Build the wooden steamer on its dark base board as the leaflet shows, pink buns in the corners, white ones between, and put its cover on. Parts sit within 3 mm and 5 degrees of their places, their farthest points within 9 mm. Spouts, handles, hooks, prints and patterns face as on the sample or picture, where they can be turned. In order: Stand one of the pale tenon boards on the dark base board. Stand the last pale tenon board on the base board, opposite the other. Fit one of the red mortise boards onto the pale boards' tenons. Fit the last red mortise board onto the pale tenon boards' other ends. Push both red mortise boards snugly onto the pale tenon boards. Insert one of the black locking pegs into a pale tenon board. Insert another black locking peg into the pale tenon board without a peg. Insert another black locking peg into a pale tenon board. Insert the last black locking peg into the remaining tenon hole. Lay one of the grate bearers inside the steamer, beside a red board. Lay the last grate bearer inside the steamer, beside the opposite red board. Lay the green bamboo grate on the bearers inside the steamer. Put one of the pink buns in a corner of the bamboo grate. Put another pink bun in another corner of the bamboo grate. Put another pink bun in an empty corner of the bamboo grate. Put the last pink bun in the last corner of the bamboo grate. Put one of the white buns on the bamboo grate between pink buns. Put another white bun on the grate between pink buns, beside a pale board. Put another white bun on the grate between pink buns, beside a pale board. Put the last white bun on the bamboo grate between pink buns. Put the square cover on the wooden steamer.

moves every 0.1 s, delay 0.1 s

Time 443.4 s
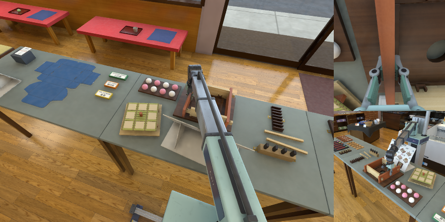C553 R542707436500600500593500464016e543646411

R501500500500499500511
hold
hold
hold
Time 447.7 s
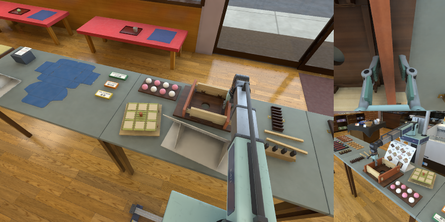C553 R603707414500600500594500465038e596646390

hold
hold
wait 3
R497499501
R494499502
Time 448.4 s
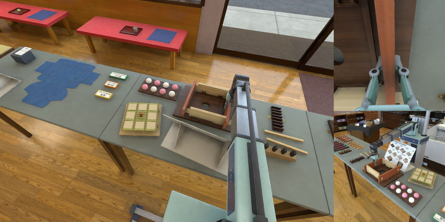C553 R603707414500600500594500465016e596646390

R489499504
R486500505
R487500505
R490500504
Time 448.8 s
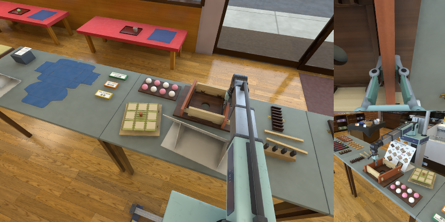C553 R600707415500600500594500465016e594646391

R494500503
hold
hold
hold
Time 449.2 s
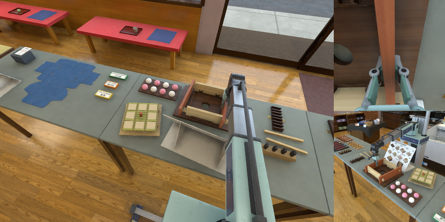C553 R598707416500600500594500465016e591646392

R499499500501500500511
hold
hold
R500500500
R501499500
